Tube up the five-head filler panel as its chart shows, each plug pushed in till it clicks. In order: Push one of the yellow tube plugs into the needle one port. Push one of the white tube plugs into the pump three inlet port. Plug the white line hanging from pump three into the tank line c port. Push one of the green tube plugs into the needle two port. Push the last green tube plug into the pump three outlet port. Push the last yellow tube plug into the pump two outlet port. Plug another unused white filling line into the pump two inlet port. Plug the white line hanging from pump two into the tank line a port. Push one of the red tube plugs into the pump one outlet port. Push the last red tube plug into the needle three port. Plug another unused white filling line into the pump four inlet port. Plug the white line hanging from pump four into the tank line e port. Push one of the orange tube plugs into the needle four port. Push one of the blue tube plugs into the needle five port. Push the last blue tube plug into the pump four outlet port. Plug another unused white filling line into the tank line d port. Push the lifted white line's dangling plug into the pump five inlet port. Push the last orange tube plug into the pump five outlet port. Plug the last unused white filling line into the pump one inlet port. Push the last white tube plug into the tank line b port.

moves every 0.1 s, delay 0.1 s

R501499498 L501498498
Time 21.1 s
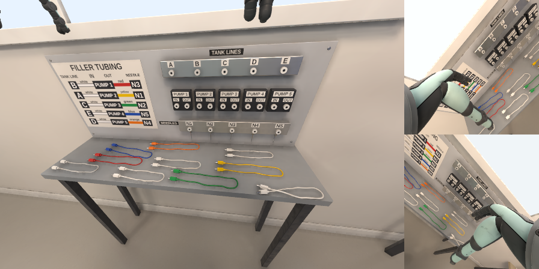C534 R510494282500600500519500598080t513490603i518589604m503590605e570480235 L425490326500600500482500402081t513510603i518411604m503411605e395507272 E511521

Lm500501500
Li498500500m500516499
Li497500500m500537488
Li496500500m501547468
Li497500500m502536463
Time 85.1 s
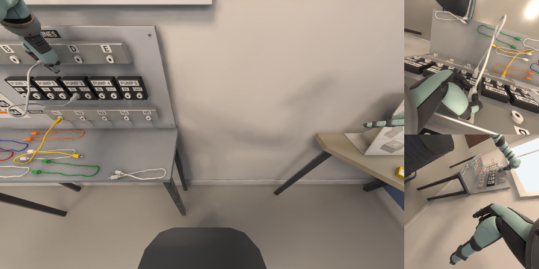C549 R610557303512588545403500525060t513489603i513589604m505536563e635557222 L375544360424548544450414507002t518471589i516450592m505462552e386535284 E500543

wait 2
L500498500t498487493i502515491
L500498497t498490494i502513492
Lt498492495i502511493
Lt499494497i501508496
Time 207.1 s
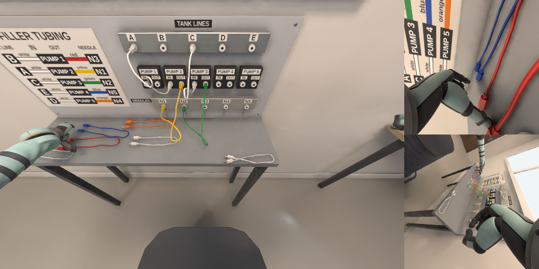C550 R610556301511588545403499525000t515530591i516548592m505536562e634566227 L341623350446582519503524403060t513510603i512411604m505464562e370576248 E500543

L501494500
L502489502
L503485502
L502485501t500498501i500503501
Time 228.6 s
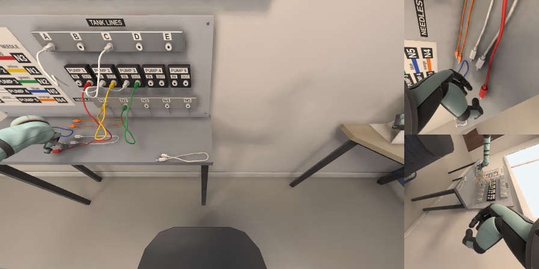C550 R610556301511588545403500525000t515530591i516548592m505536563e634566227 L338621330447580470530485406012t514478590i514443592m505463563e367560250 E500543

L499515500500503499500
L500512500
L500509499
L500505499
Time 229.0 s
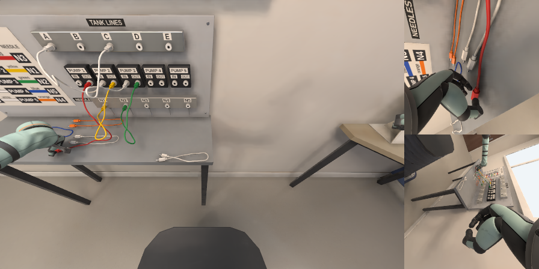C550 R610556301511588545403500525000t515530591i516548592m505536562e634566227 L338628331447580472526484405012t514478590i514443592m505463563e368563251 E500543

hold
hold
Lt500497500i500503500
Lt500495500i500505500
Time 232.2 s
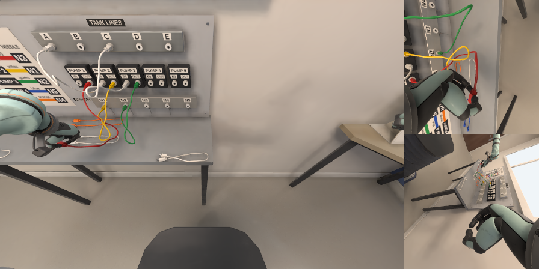C550 R610556301511588545403500525000t515530591i516548592m505536563e634566227 L389591313435574485466454418004t515473591i515451592m505462553e367536243 E500543

L549498494491518503500
L549500496491518503500
L550501498491518504500
L549501500492518505500t501488494i502511494
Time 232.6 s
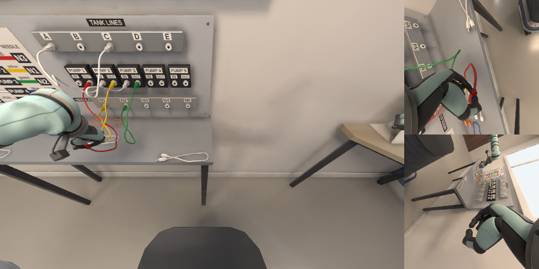C550 R610556301511588545403500525000t515530591i516548592m505536563e634566227 L410592312428569494449442437004t515473591i515451592m505462553e370549259 E500543

L548502504493518505500t500492496i501507496
L548503507493517505500t500494497i501506497
L546504511493517506500
L544506516494517506500t500493497
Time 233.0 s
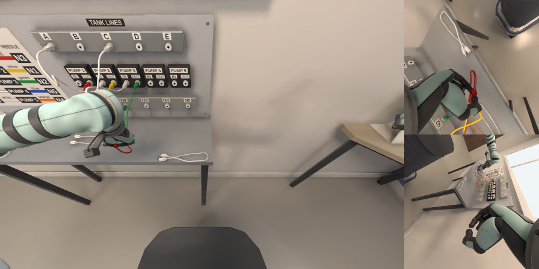C550 R610556301511588545403500525000t515530591i516548592m505536563e634566227 L431593316422562507441431459004t515473591i515451592m505462553e383554281 E500543

L540508522495517506500t501492496i502508496
L533511528496516506500t501490495i502509495e537522528
L518513535497515506500t501489494i502510494e529530517
L503515541497515506500t501488494i501511494e521534507
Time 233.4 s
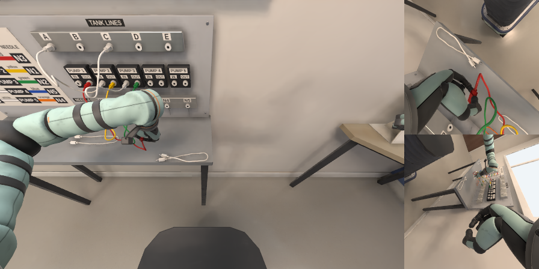C550 R609556301511588545403499525000t515530591i516548592m505536563e633566227 L445598329419555522441422479004t514473591i516451592m505462553e398562294 E500543

L491515543498514506500t502486493i502512493e514535500
L483514542499513506500e511534496
L480511541500512505500
L480506542500512505500
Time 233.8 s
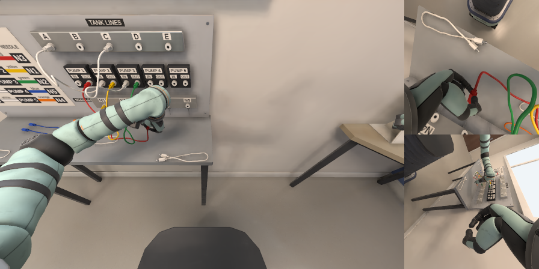C550 R609556301511588545403499525000t515530591i516548592m505536563e634566227 L440604349420549536445416493004t514473591i515451592m505462553e405574294 E500543

L484503544500510505500
L488500543501508504500
L485499534
L479499522502502501500
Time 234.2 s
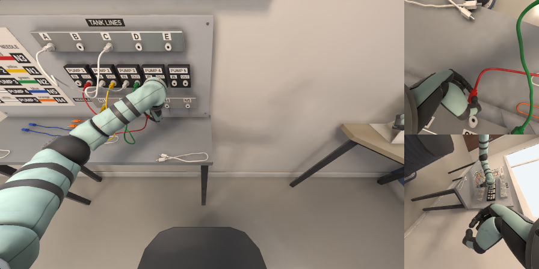C550 R609556301511588545403499525000t515530591i516548592m505536563e633566226 L435605367422545544450413500004t514473591i515451592m505462553e411576296 E500543

L481498510
L486498503
L492499500t502488494i502510494
Lt501492496i501507496
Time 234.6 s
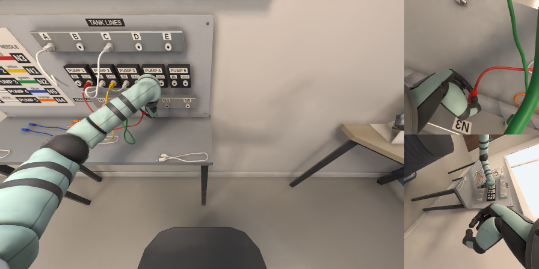C550 R609556301511588545403499525000t515530591i516548592m505536563e634566227 L429605370422544545450413499004t514473591i515451592m505462553e410575296 E500543

Lt501494497i501505497
hold
hold
hold
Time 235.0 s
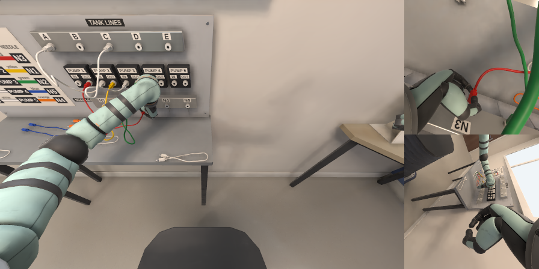C550 R609556301511588545403499525000t515530591i516548592m505536563e633566226 L429605370422544545450413499004t514473591i515450591m505462553e410575296 E500543

L498499498
L497499498
hold
hold
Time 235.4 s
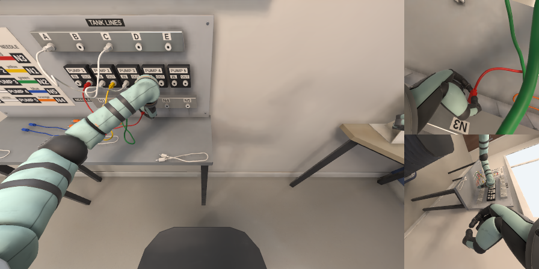C550 R609556301511588545403499525000t515530591i516548592m505536562e634566227 L429605370422544545450413499004t514473591i515450591m505462553e409575296 E500543

hold
L502496502
L505494505
L504495505
L501498504
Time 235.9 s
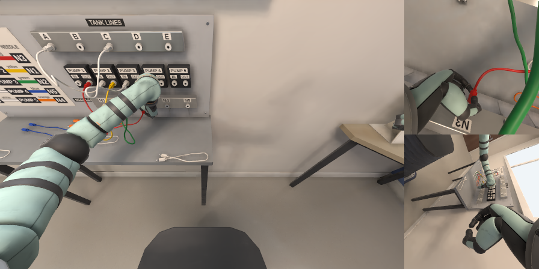C550 R610556301511588545403499525000t515530591i516548592m505536563e634566227 L430604372422544545450413499004t514473591i515450591m505462553e412574297 E500543

L499499503
L498499504502500500500
L498499504503499500500
L498500504503498500500
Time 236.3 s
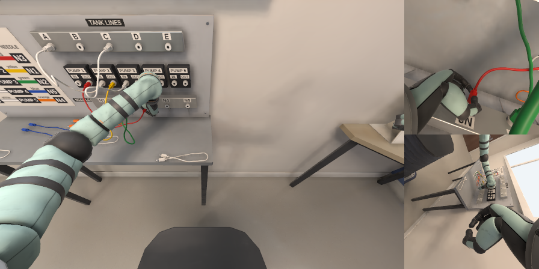C550 R609556301511588545403499525000t515530591i516548592m505536563e634566227 L430604374422543545450413498004t515473590i515450591m505462553e413574298 E500543

Lt501492497i501507497
Lt500491496i501508496
Lt500490495i501510495
Lt500489495i502511495
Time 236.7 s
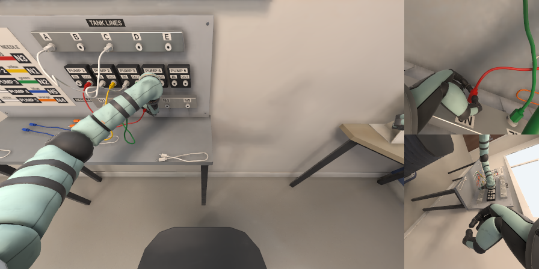C550 R609556301511588545403499525000t515530591i516548592m505536562e633566227 L430604375421542545451413495004t515473590i515450591m505462553e413574298 E500543

Lt501487494i503512494
Lt501487493i503512493
hold
Lt501488494i503511494
